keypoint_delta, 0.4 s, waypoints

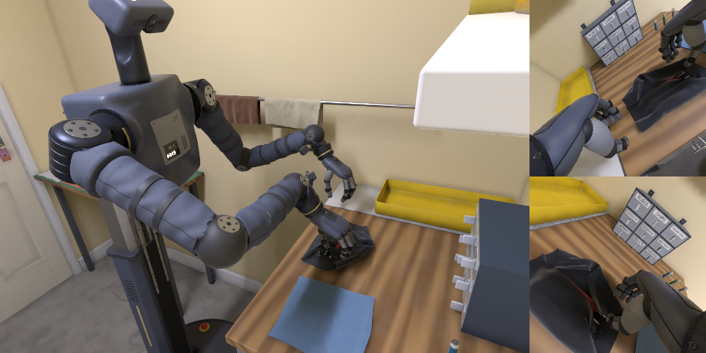R 154 581 709, 3 100 7, 92 0 -38, 34, tips 15 22 124, 21 72 125, 4 71 125, -12 72 122, -27 74 109. L 202 550 936, -7 99 -8, -80 0 59, 34, tips 15 -23 125, 21 -72 126, 4 -73 125, -13 -73 122, -28 -75 109. Base. Camera 768, -4 44 90, 100 8 0

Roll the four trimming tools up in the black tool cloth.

R501503504489499501497502496t500499500i501500500m500501500r500501500l500501500 L500500500496500503504500497t500501500i500499500m500500500r500500500l500500500
